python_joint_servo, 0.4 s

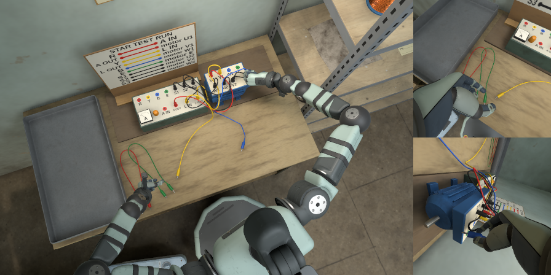R joints 116 70 30 90 -9 -12 -154, 594 -406 1007, 79 -22 -57, 27 96 0, 0, tips 9 31 104, 13 50 105, 6 38 52, -8 36 47. L joints 137 41 25 128 25 1 44, 429 151 1011, -7 -75 -65, -57 -51 65, 17, tips 13 -19 104, 13 -60 105, 5 -37 62, -8 -34 56. Torso joints 813. Base. Camera 209 72 2268, 20 -13 -97, -57 -82 0
right.servo_j([2.031, 1.230, 0.518, 1.568, -0.165, -0.215, -2.690])
right.gripper.move(0.000)
right.move_thumb(0.009, 0.031, 0.104)
right.move_index(0.013, 0.050, 0.105)
right.move_middle(0.006, 0.038, 0.052)
right.move_ring(-0.008, 0.036, 0.047)
left.servo_j([2.385, 0.715, 0.434, 2.232, 0.440, 0.016, 0.774])
left.gripper.move(0.017)
left.move_thumb(0.013, -0.019, 0.104)
left.move_index(0.013, -0.060, 0.105)
left.move_middle(0.005, -0.037, 0.062)
left.move_ring(-0.008, -0.034, 0.056)
torso.move(0.813)
base.move(0.000, 0.000, 0.000)

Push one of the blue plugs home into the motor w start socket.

right.servo_j([2.068, 1.233, 0.518, 1.597, -0.127, -0.168, -2.672])
right.move_thumb(0.013, 0.046, 0.098)
right.move_index(0.015, 0.035, 0.099)
right.move_middle(0.006, 0.037, 0.053)
left.servo_j([2.386, 0.716, 0.433, 2.233, 0.440, 0.016, 0.774])
left.move_index(0.013, -0.061, 0.105)
left.move_ring(-0.008, -0.034, 0.055)
